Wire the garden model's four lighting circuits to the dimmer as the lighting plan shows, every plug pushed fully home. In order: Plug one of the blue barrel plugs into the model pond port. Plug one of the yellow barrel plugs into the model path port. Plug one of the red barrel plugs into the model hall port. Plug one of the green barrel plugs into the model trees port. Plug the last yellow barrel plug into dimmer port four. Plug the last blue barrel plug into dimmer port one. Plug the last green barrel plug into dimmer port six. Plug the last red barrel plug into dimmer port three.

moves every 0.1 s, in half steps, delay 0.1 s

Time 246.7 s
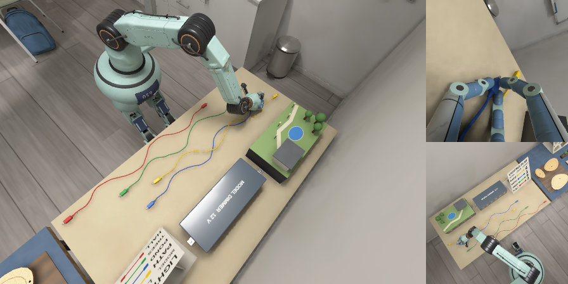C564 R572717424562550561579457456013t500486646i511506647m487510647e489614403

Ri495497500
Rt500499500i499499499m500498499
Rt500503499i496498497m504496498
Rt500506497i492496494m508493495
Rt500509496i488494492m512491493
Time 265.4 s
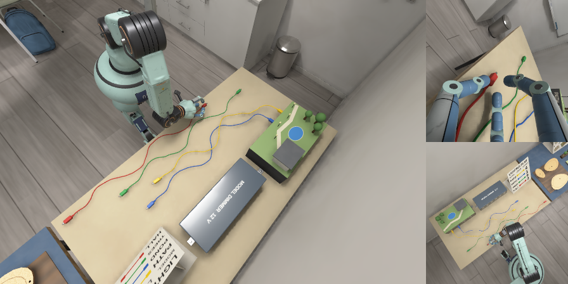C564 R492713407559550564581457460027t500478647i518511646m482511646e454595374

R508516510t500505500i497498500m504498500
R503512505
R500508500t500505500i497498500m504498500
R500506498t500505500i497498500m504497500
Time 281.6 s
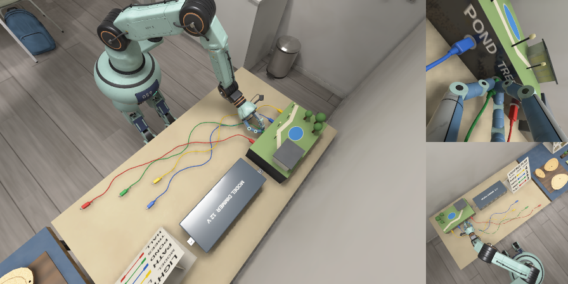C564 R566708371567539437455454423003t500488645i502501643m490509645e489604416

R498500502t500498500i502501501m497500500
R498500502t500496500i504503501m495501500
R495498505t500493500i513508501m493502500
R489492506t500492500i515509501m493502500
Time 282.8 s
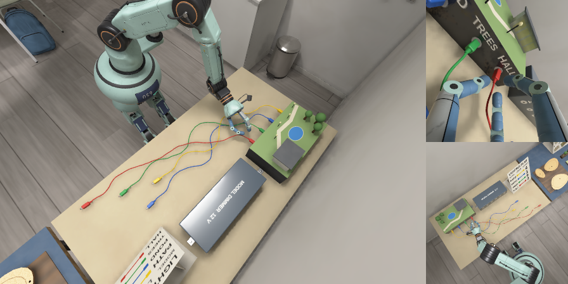C564 R543703365555541427442455432027t500479646i518511647m481511647e484595414

R409502455504550501500
R410502453504550501500
R412504451504550501500
R412504451504550501500
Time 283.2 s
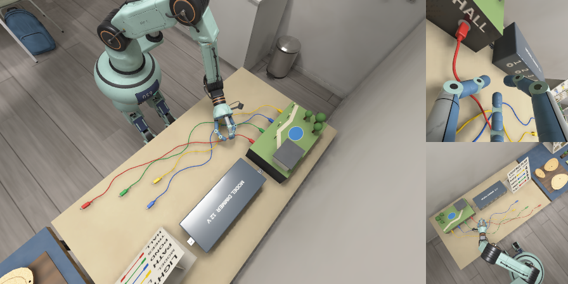C564 R523703355526543413422457455026t500479646i518511647m482511647e483593413

R414504452504550501500
R413504449504550501500
R413506449504550501500
R413508447502550500500
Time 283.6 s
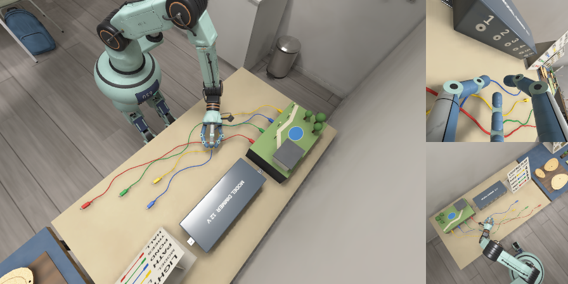C564 R503704345495545411411458484026t500479646i518511647m482511647e481593408

R415510448502550500500
R415510448504548499500
R413510447504548499500
R419510448504548501500
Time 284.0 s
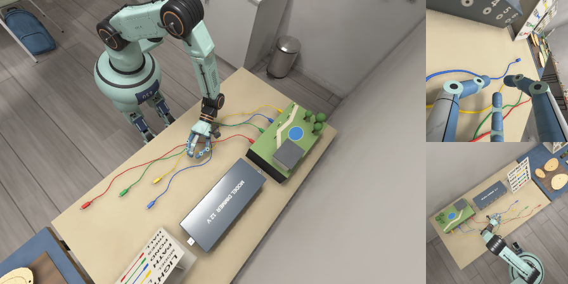C564 R483706334463548420411458516027t500479646i518511647m482511647e478596398

R428512454504546501500
R439514461504542501500
R454512468502532500500
R466512477502520500500
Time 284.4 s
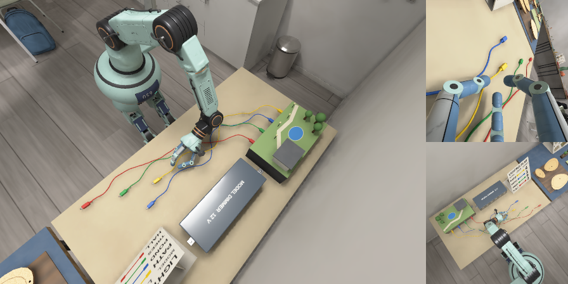C564 R466709324439550438421457544027t500479646i518511647m482511647e473601388

R480508486
R495504497500502500500
hold
hold
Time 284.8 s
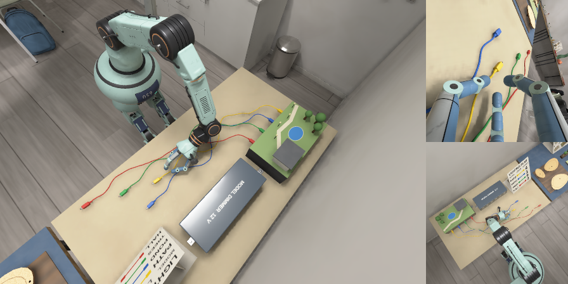C564 R461711321434550445425457550027t500479646i518511647m482511647e472604384

R488500487
R475500474500502500500
R466504466
R465508464500502500500
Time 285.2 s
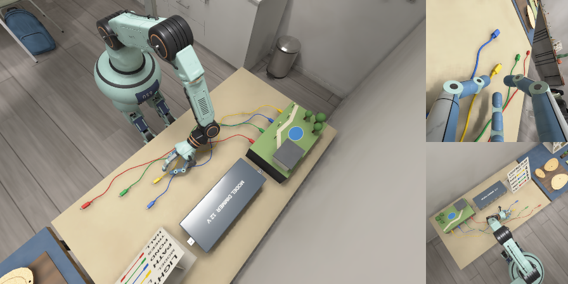C564 R459711319433550445426457551027t500479646i518511647m482511647e470604382

R468512467
R473516472500502500500
R481518482
R488516489t500505500i496497500m504497500
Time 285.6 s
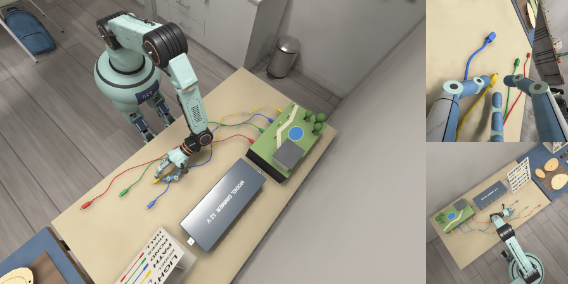C564 R452713312432550446427457552027t500479646i518511647m482511647e467606377

R495512495
R498508500t500505500i496497500m505497500
R500508500t500505500i495498500m505497500
R500506500t500505500i495498500m505497500
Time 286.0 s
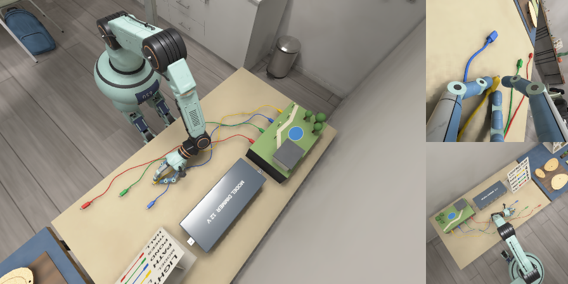C564 R450716310432550446427457552018t500484647i515508647m485509647e466608376

R500504500t500499500i495498500m500499500
Ri495497500
Ri495497500m499499499
R500502500i495497500
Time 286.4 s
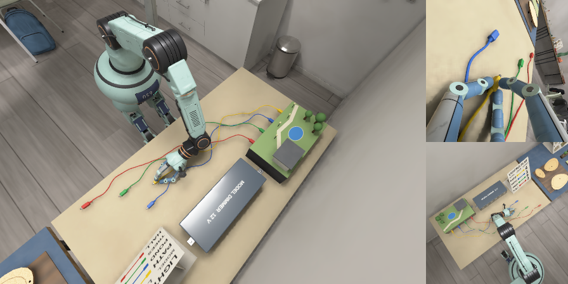C564 R450717310432550446427457552013t500484647i509506647m487509648e466609376

Rt500503499i498498498m504497498
R500500500t500506498i495497496m508495496
Rt500508496i492496494m511493494
Rt500506497i495497497m508494496
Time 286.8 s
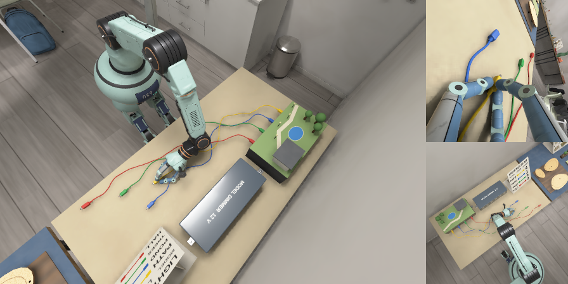C564 R450717310432550446427457552008t500485647i505503646m488508647e466609376

R500498500t500507497i495497497m508493495
R502492500t500508496i493496496m510492494
R502486500m511491494
R506480501498492500500t500509496
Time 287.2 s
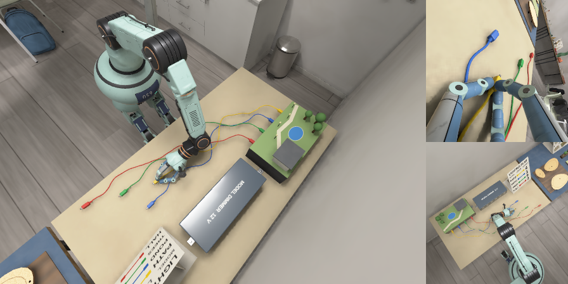C564 R450716310432550446427457552006t500485646i504502645m489508646e466609376

R512476500498480500500m510491494
R520474500498464500500
R526476501498450502500
R534478503496442501500
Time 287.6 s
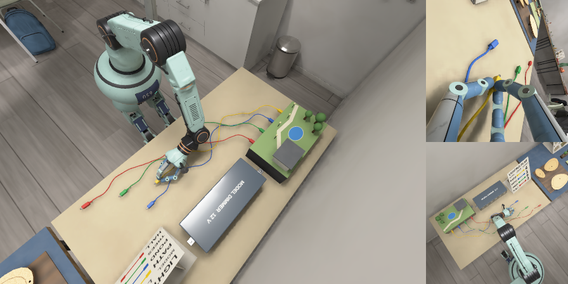C564 R453711310441550436420457541005t500486646i504502645m489508646e465602379

R543480501496440499500
R551484498496438499500t500510495m512490492
R554488495496440501500t500512494i491496494m513489491
R557492491496440501500t500513494i490495494m515488490
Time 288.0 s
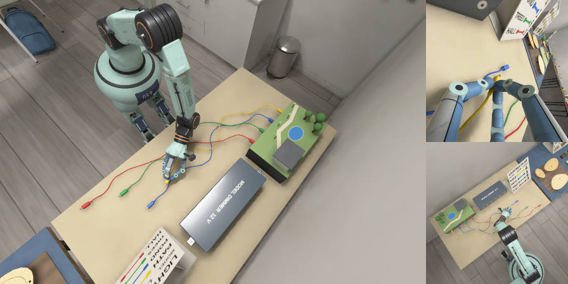C564 R463707310474547416409458504005t500486646i504502645m489508646e463595382

R560494488496438499500
R554498487498438500500m515487490
R550500486498436500500
R544502483496436499500
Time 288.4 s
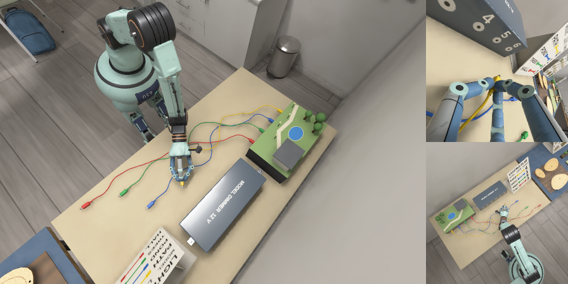C564 R477706308513545412417457465005t500486646i503502645m489508646e458593379

R537504481496438499500
R529502479496440499500
R523502478496442499500
R516504481498456500500
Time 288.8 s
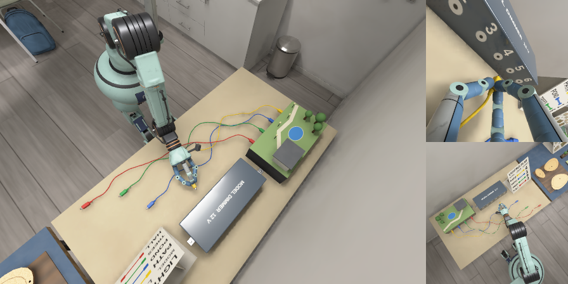C564 R486706305551543425440455433005t500486646i503502645m489508646e449595370

R511502484498472500500t500513493i491496494m514486489
R508500489
R503500496500496498500t500511494i494497496m512487491
Rt500509495i497499498m510489493
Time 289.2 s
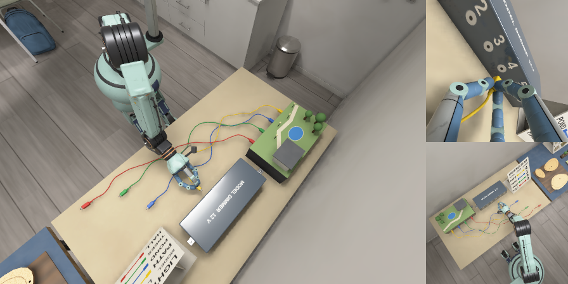C564 R490707302566542438457454422005t500486646i503502645m489508646e443598366

R498500498
hold
hold
R508504491
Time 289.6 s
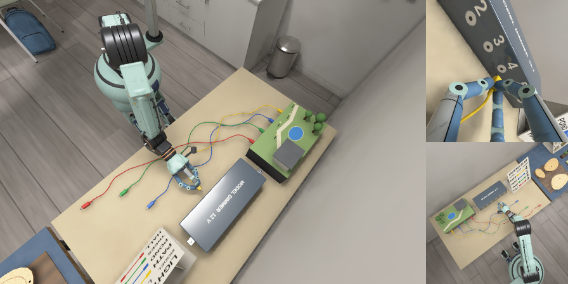C564 R490707302567542439457455422005t500486646i504502645m489508646e443598365

R517506485
R517506485
R515504489
R510502492
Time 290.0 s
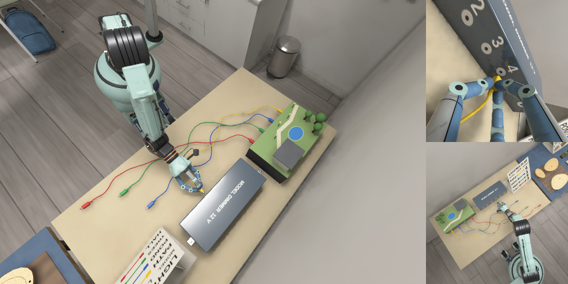C564 R492708300567542439457455422005t500486646i504502645m489508646e444600365

R508500491t500510495m509488492
R508500493
R507500495
hold
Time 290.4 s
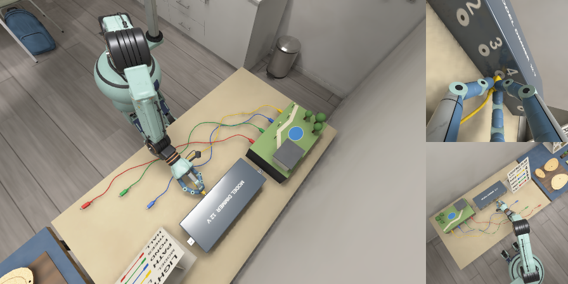C564 R494708298567542439457455422005t500486646i504502644m489507646e444600365

R503500496t500511494i496498498m511488492
Rt500512494i495498498m512487491
R502500498500500502500t500513493i493497497m514486490
Rt500514493i493497496m515485489
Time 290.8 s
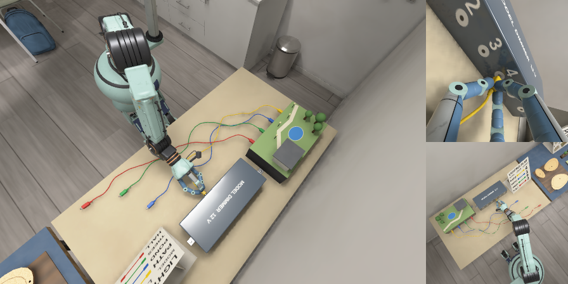C564 R495708298567542439457455422005t500486646i503502644m489507646e445601365

hold
R503500496t500517491i490495494m518484486
R505500495t500524485i481489485m527479477
R508500491t500525484i480489484m528479475
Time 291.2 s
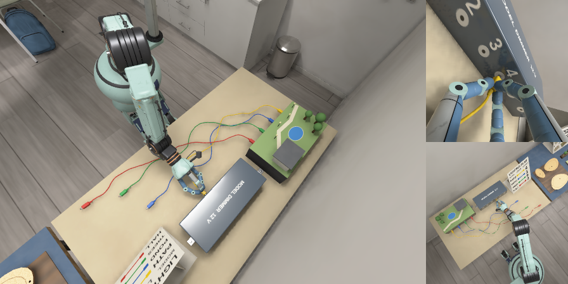C564 R495708298566543439457454422005t500486646i503502644m489507646e445600365

R510502490
R510502490m528478475
R513504488
R513504486
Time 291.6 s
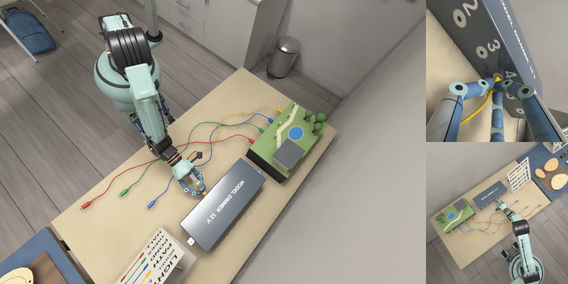C564 R496708297566543439457455422004t500487645i502502644m489507645e445600365

R510504490
R508504491t500523486i476486478m529483477
hold
hold
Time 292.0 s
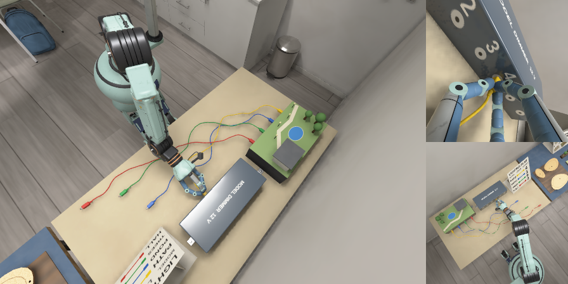C564 R496708296566543439457455422003t500487645i502502644m489507645e445601365

R503502496t500512494i488492491m514489491
R500500500t500499500i501500500m499499500
R498500500t500498500i503501500m497500500
R498500502t500496500i504503501m495500500
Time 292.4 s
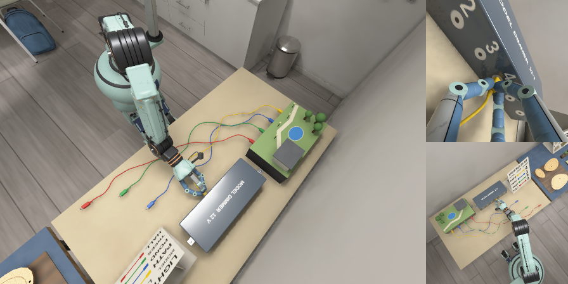C564 R496708296566543439457455422004t500486645i502501643m490509646e445600365

R493498505t500493500i513508502m493502500
R490492508t500492500i513508502m492502500
R486488509t500497501i511506502m496501501
R484486509
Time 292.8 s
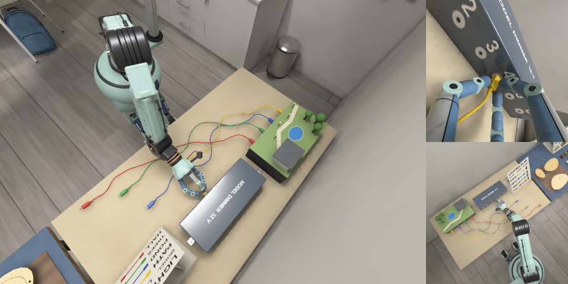C564 R495707297566543438457454422021t500478646i512508645m483511646e445599366

R478486508500508500500i503501501
R472488508500520500500
R465490509502536500500
R460492508502550500500
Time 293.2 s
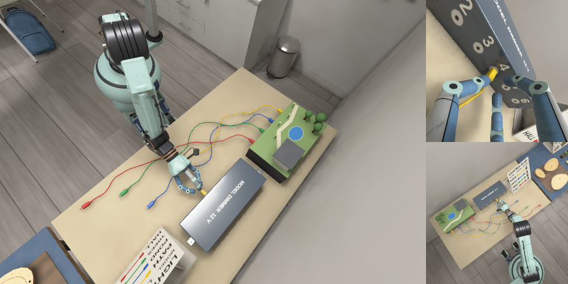C564 R490704299562543434452455425027t500478646i518510646m481511647e444595368

R452500506504560501500
R448502504504564501500
R445506501504564501500
R443510498504564501500
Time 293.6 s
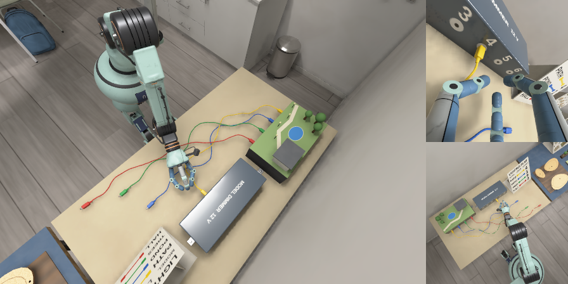C564 R479703300531545416426456449026t500478646i518510646m481511647e451592374

R446512497504566501500
R452514496504566501500
R458514495504566501500
R463514492504566501500
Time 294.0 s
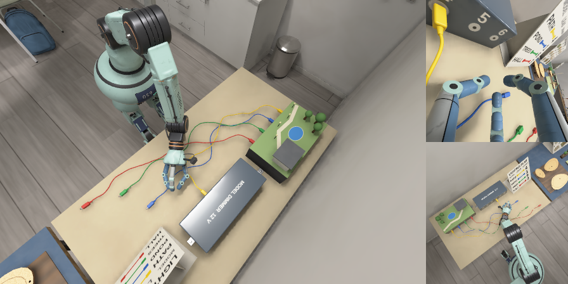C564 R466705299490547412410457487026t500478646i518510646m481511647e457594377

R469516492504562501500
R477516491504558501500
R483516492502544500500
R487516493502528500500
